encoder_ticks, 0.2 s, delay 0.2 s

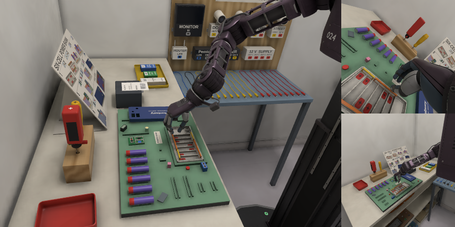R joints 49 36 -87 94 14 -58 79, 509 -105 87, 4 0 -100, 100 2 4, 13, tips 13 27 104, 20 53 105, 5 52 105, -8 34 55, -18 34 48. Torso joints 870. Base. Camera 687 559 603, -19 -81 -55, -98 18 7
2604,2460,1063,3115,2207,1382,2945,13,13,27,104,20,53,105,5,52,105,-8,34,55,-18,34,48,870,0,0,2048

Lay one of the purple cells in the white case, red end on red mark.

2608,2463,1065,3122,2212,1376,2942,16,13,23,105,20,58,106,5,49,103,-8,34,55,-18,33,50,870,0,0,2048
